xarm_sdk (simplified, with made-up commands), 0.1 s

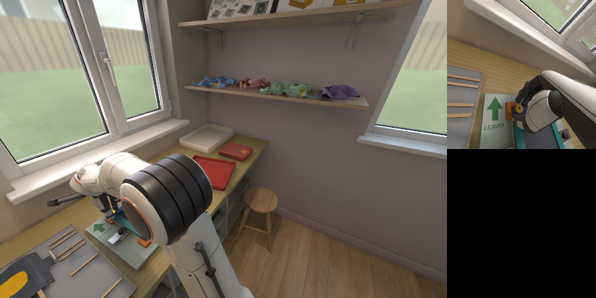R 704 99 865, -1 1 -100, 97 -23 -1, 30, tips 21 41 176, 34 92 178, 9 92 178, -14 57 94, -30 56 84. Base. Camera 8 95 1452, 64 -59 -49, -68 -73 0
arm.set_servo_cartesian([703.7, 99.4, 865.3, -179.6, -0.3, 76.8])
arm.set_gripper_position(186)
arm.move_thumb(21.4, 40.8, 176.4)
arm.move_index(33.5, 91.8, 178.2)
arm.move_middle(8.9, 91.9, 177.7)
arm.move_ring(-13.9, 57.3, 94.2)
arm.move_little(-30.3, 55.6, 84.2)
base.move(0.0, 0.0, 0.0)

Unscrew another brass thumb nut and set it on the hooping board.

arm.set_servo_cartesian([704.7, 99.0, 865.5, -179.8, 0.4, 63.4])
arm.set_gripper_position(185)
arm.move_thumb(21.0, 40.7, 176.5)
arm.move_index(33.5, 91.2, 178.3)
arm.move_middle(8.9, 92.1, 177.7)
arm.move_ring(-14.0, 57.5, 94.0)
arm.move_little(-29.9, 55.9, 83.7)
base.move(-0.1, 0.1, 0.0)
